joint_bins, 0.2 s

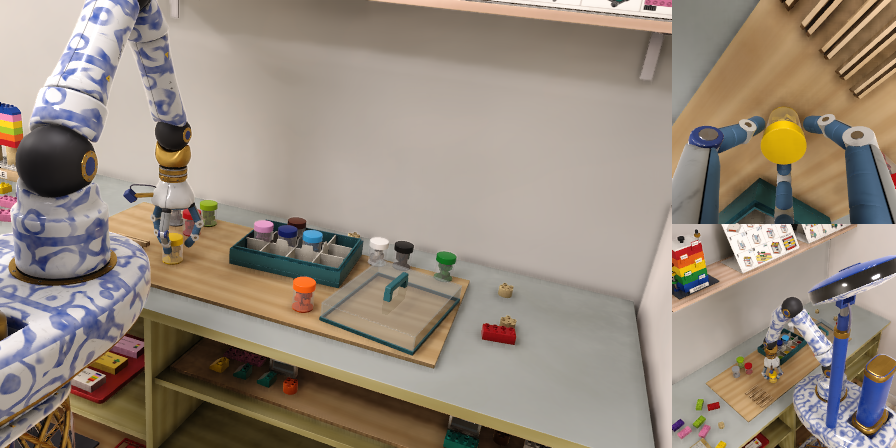R joints -14 35 -6 123 9 23 -15, 432 57 55, -1 0 -100, 96 27 -1, 50, tips 0 -32 147, 29 17 146, -28 17 146. Torso joints 577. Base. Camera -629 -697 625, 88 31 -36, 36 -93 10

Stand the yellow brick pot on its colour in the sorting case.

128 128 128 128 128 128 128 64 128 130 128 126 127 129 130 127 128 128 128 128 128
